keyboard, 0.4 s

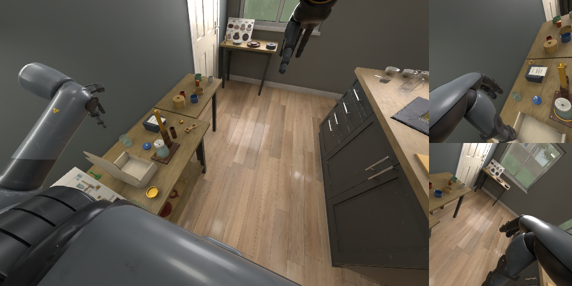R 202 171 442, 0 100 0, 37 0 93, 96, tips 17 -13 122, 29 106 123, 6 107 125, -18 107 121. L -442 371 425, 0 100 1, 56 1 -83, 72, tips 17 -2 124, 28 -90 125, 6 -91 125, -13 -40 67. Base. Head 22 51. Camera 1577, 0 78 63, 100 0 0

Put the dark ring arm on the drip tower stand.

R> a1 L> a1 r1 B 1 0 13.4
